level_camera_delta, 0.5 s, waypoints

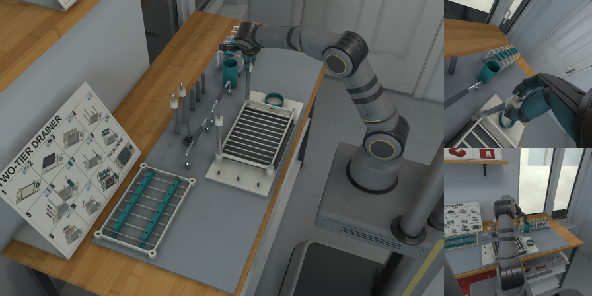R 89 942 1224, 0 100 -1, 28 1 96, 31, tips 13 17 105, 20 61 105, 5 61 105. Base. Camera 1141, 0 74 67, 100 0 0

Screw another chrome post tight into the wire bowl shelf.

R500500498500382500501t500500500i500500500m500500500 B500500500
